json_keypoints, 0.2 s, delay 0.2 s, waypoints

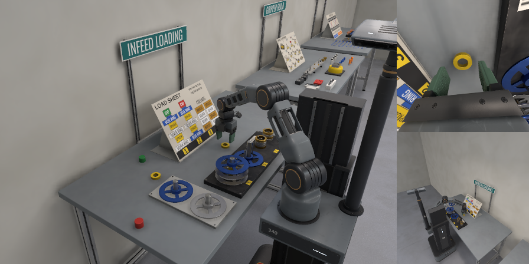R -174 -460 51, 1 1 -100, 1 100 1, 61. Base. Camera 1013 201 824, -72 -50 -48, -57 82 -1
{"arm": {"points": [-174.7, -461.4, 171.2, -174.1, -500.6, 50.9, -173.7, -419.9, 51.6]}, "base": [0.0, 0.0, 0.000]}

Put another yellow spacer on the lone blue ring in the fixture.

{"arm": {"points": [-173.4, -461.6, 172.1, -174.0, -501.0, 51.8, -173.4, -420.3, 52.4]}, "base": [0.4, 0.0, 0.001]}
